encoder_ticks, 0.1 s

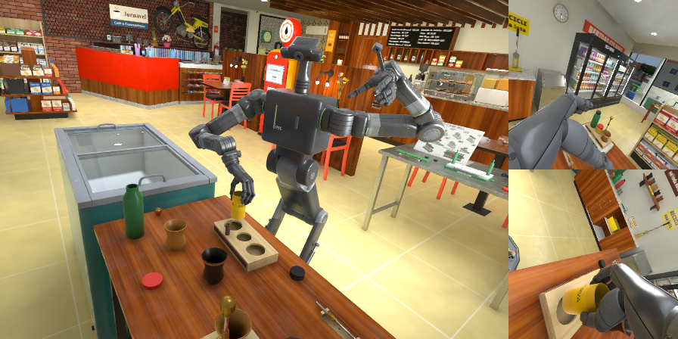R joints 52 28 -67 109 -111 61 138, 381 30 143, 30 10 -95, -27 96 2, 48, tips 15 15 124, 21 78 125, 3 78 125, -12 72 122, -28 73 110. L joints 85 120 -24 139 92 -68 106, 267 376 605, 79 -37 -48, -52 -83 -22, 96, tips 15 12 123, 21 -106 124, 4 -106 125, -13 -107 122, -28 -104 102. Torso joints 372. Base. Camera 1168 692 703, -73 -56 -38, -64 76 10
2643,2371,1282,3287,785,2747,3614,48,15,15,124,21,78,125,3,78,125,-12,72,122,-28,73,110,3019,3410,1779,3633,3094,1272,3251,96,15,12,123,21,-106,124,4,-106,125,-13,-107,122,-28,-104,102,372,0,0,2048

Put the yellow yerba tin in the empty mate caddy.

2659,2273,1277,3204,701,2757,3720,33,16,35,121,20,65,123,4,70,124,-12,72,122,-28,73,110,3020,3410,1779,3633,3094,1272,3251,96,15,12,123,21,-106,124,4,-106,125,-13,-107,122,-28,-104,102,372,0,0,2048
